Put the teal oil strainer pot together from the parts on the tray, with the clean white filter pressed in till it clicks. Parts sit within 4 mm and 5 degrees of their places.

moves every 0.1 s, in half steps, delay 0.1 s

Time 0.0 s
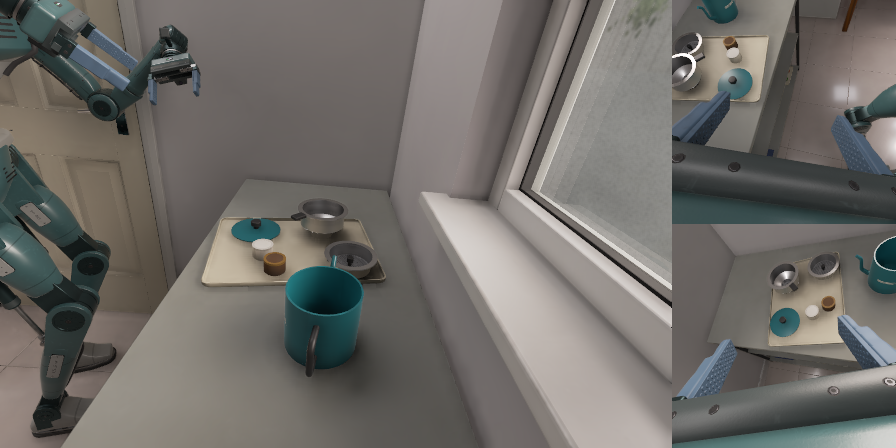C528 R413518407569562537534518407110e342539347 L392541493522564426404527494110e324555529

hold
B500499501
B500497502
B500493504
B499489506
B499486508
B499483510
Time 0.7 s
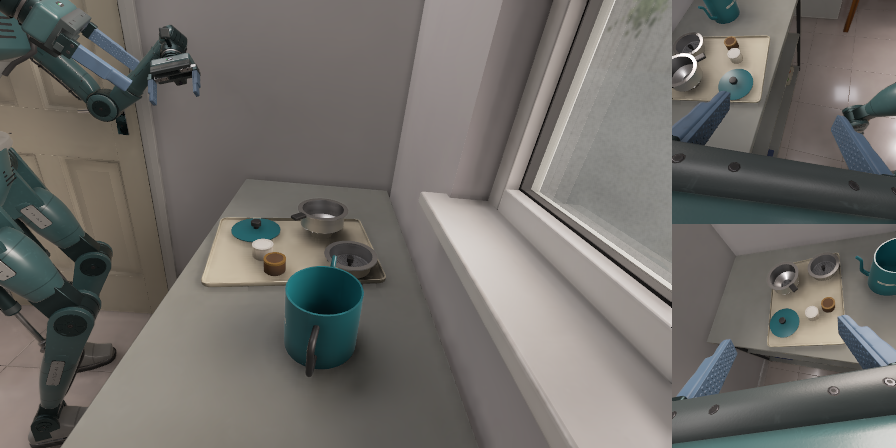C528 R415518406568562538535517408110e346539344 L392541491523564427404527492110e324555525

B500480512
B500477514
B499474515
B499471517
B499469518
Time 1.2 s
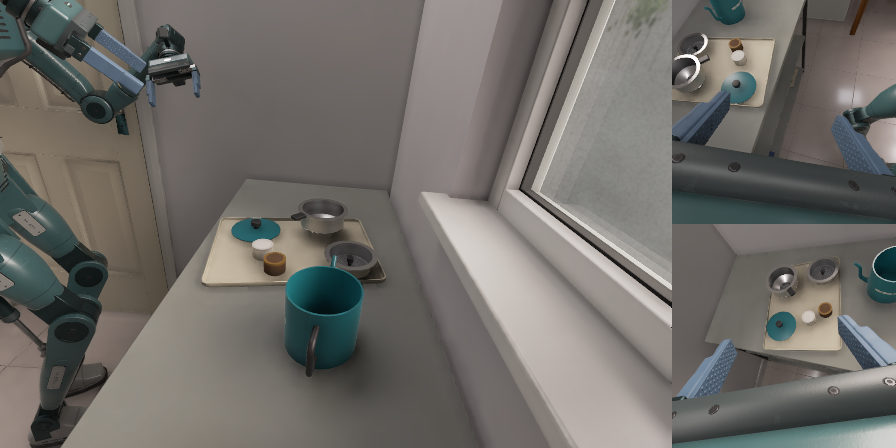C528 R421518401566563541539517410110e356539336 L395541485527564428404527488110e325555515

B499467519
B499465520
B499464522
B499462523
B499461523
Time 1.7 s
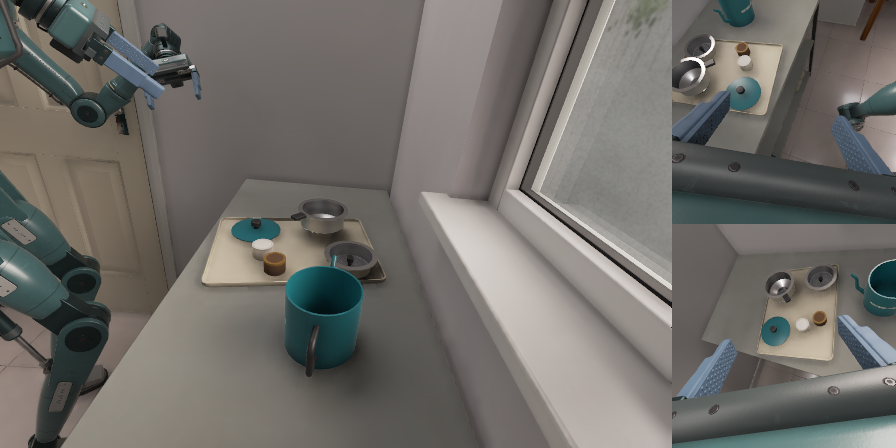C528 R432518394563562546546518413110e372539324 L399541476532564430406527481110e327555501

B499460523
B499460524
B499460524
B499461524
B499461523
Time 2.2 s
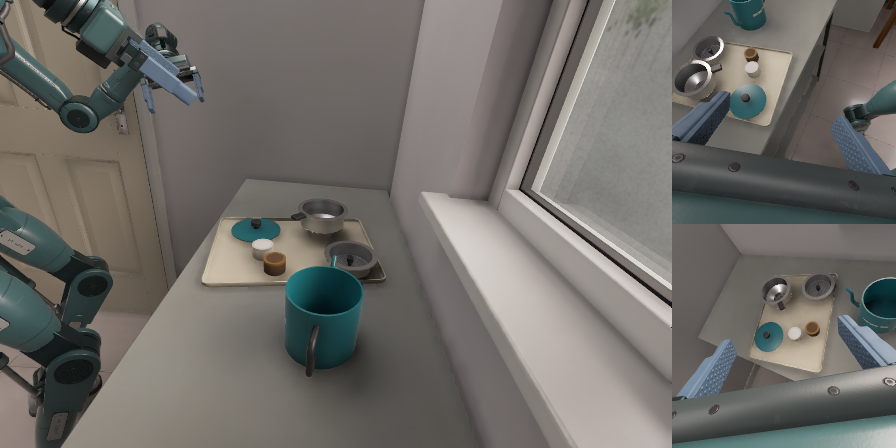C528 R445518387559563551553517417110e391539312 L405541466538564433408527472110e331555484

B499461523
B499462522
B499464521
B499466520
B499468519
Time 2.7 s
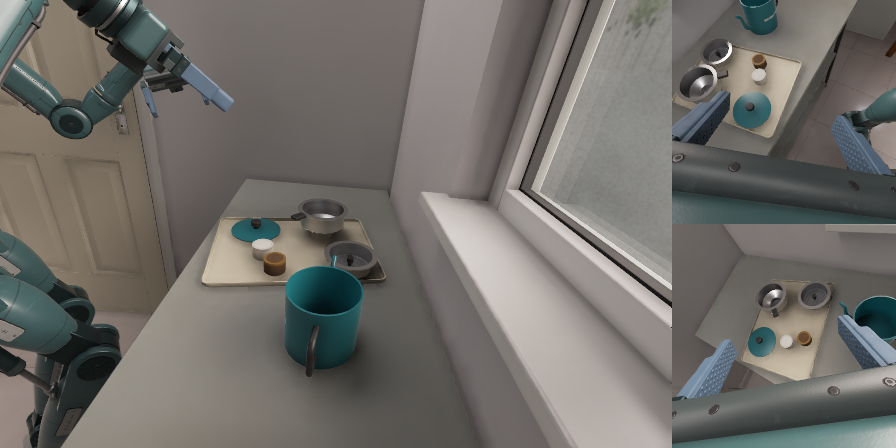C528 R458518382555562556560518422110e410539303 L411541457544564437410527465110e336555470

B499470518
B499472517
B499474515
B500477513
B500481511
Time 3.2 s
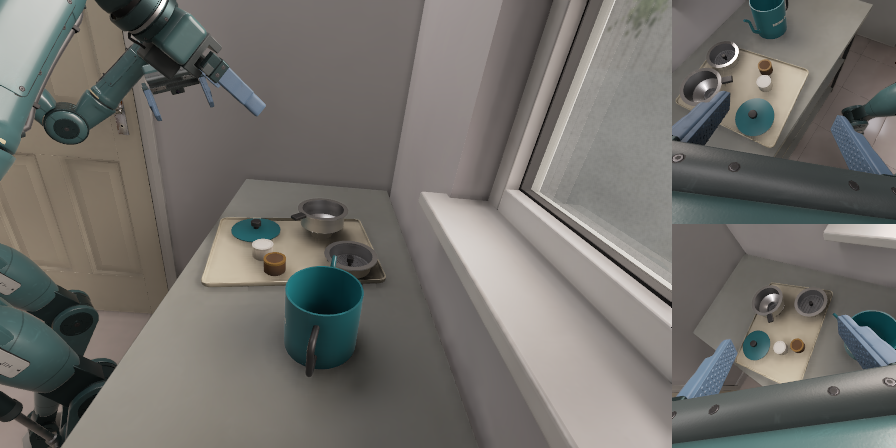C528 R467518378551562559565518426110e424539297 L416541451547564439413527459110e341555459

B500484510
B499487508
B499490506
B499494503
hold
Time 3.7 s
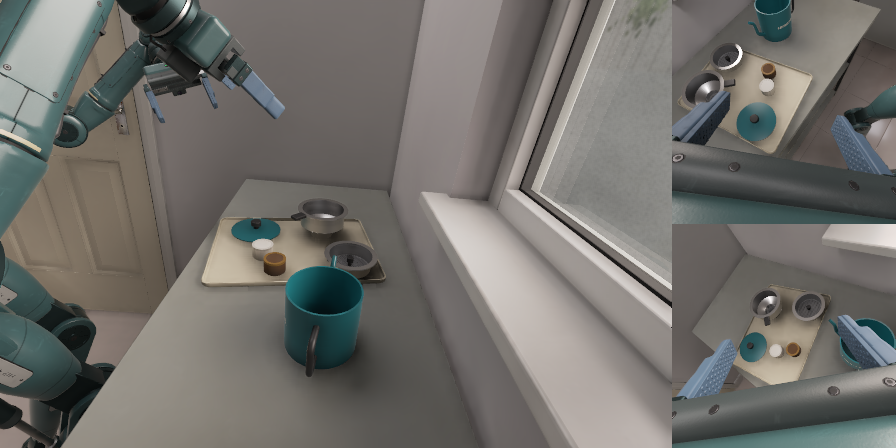C528 R472518377549562561567518428110e431539295 L419541448549564441414527457110e343555454

hold
hold
hold
hold
R502512516500500500460
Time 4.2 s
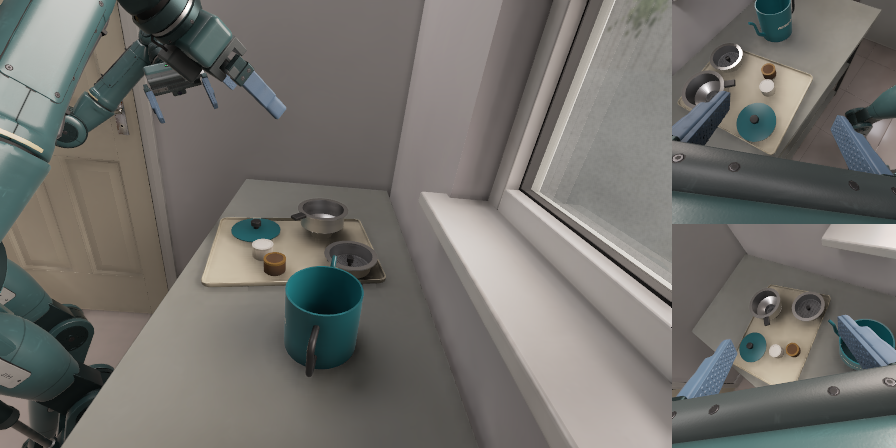C528 R472518377549562561567518428110e430539295 L419541448549564441414527457110e343555454

R503528536498500500460
R505546554494500502460
R506556566490498504460
R506566574488498506460e551460521
R506570576486498508464e553480545
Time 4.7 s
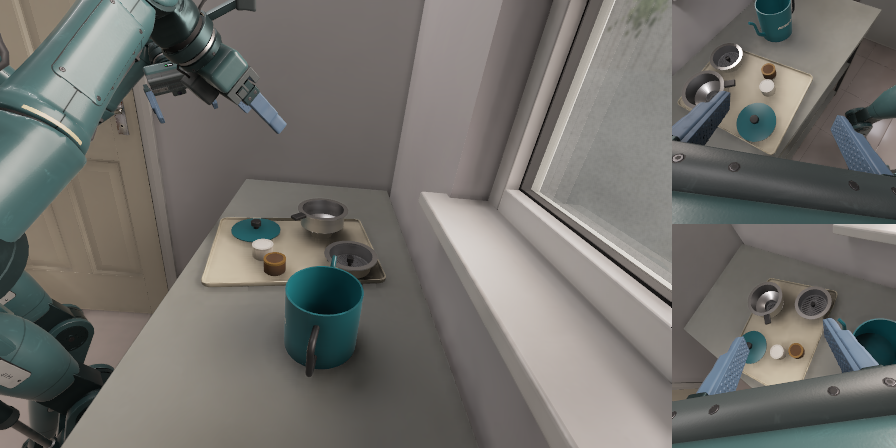C528 R474530391547568557567514427072e438532297 L419541448549564441414527457110e343555454

R504574574484498508500e546508569
R504574574484496508500e534530583
R504576574482496508500
R504576572482496510500
R504576570484496510500
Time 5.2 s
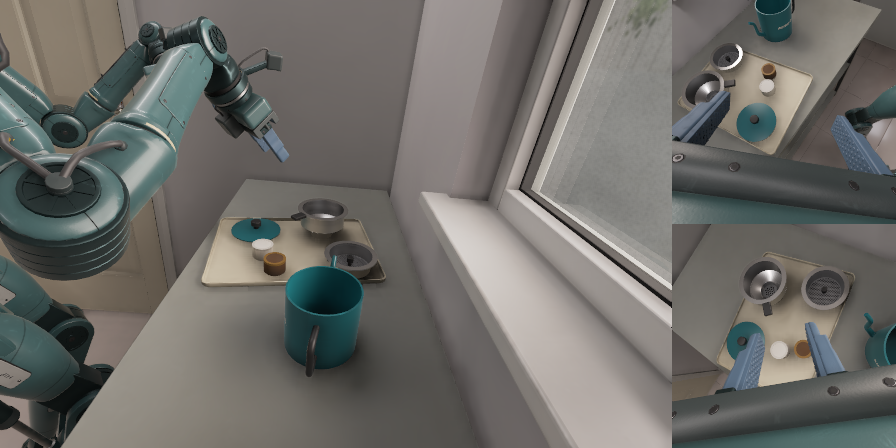C528 R475550411540579546568508427045e447539318 L419541448549564441414527457110e343556454

R502576570484496508500
R502578568484498508500
R504578566484498508500
R504578564484496508500
R504572560486496508500
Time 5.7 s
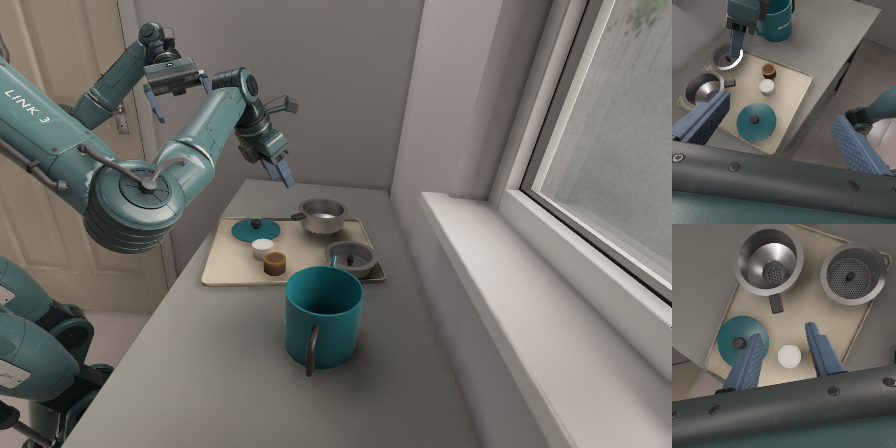C528 R477571429533588534570501428045e446545339 L419541448549564441414527457110e343555454

R503562550492498506500
R503550540496500502500
R503536528
R501524520
R500514510
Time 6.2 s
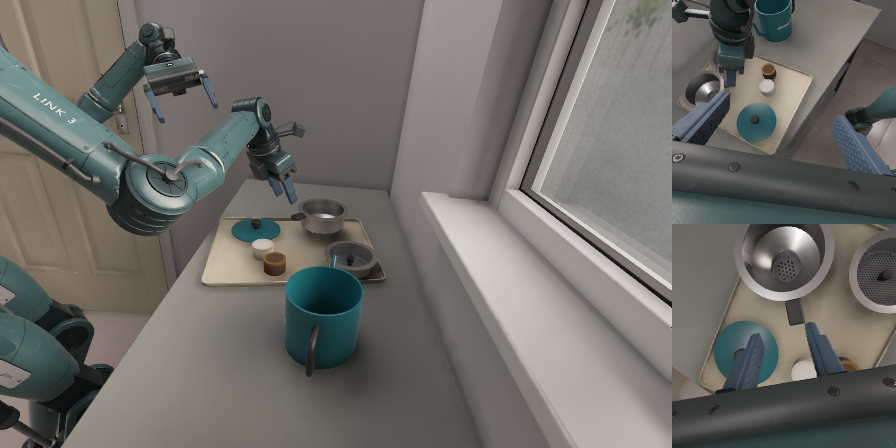C528 R477583439530591529570500429045e444547350 L419541448549564441414527457110e343556454

hold
R500500500
hold
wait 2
R512510496
R526524493
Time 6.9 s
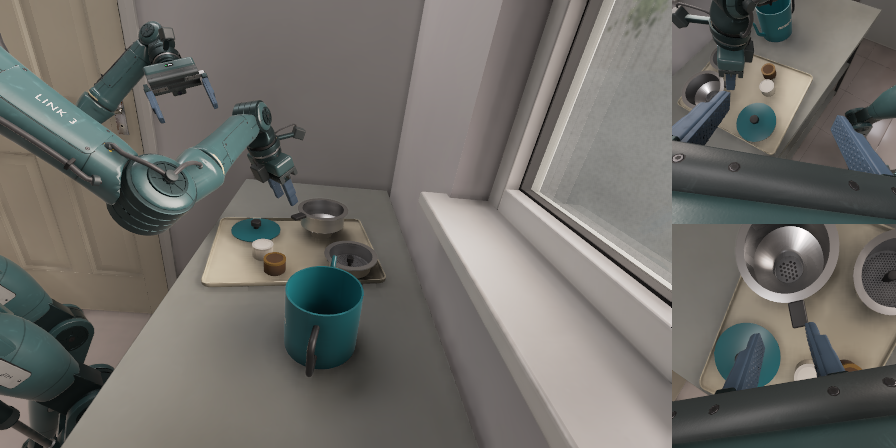C528 R478584439530591530570500429045e444547350 L419541448549564441414527457110e343556454

R532538497
R530546503500502500500
R522546509
R516540510
R510528508
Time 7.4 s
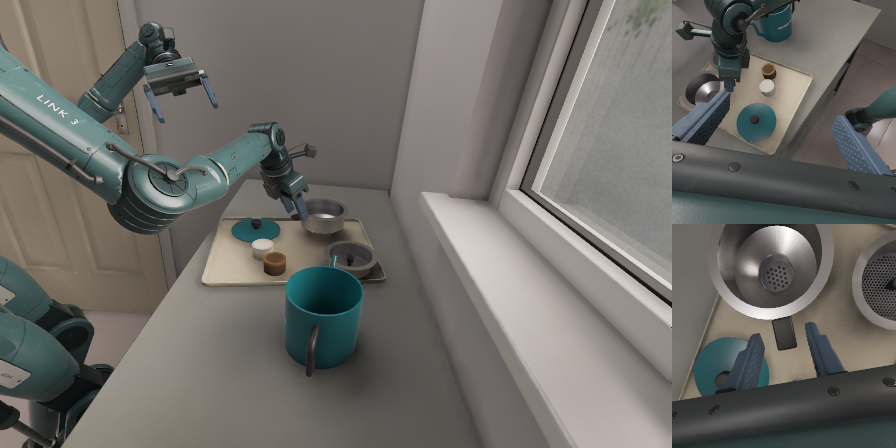C528 R485595440530591529569500428045e443548353 L419541448549564441414527457110e343556454

R506518506
R504510504
hold
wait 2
R500498500500500500460
R500500500500500500460
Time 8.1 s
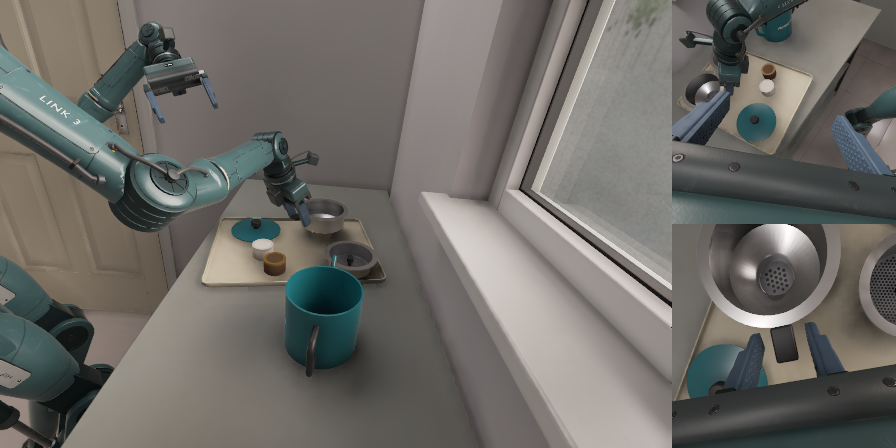C528 R486598441530591529569500428045e442548354 L419541448549564441414527457110e343556454

R500500500500500500460
R500500500500500500464
hold
hold
hold
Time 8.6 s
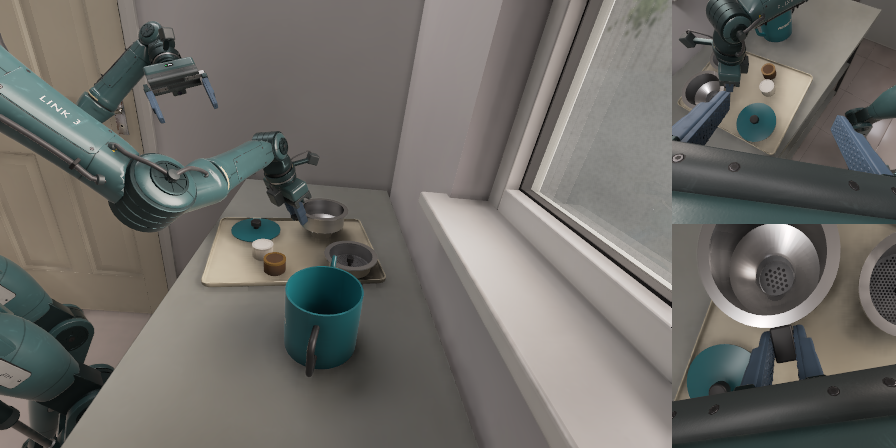C528 R486598441530591529569500428021e442548354 L419541448549564441414527457110e343556454

hold
R500490498
R502474492
R507456476500498500500
R507444454500496500500
R510440432500490500500e516488434
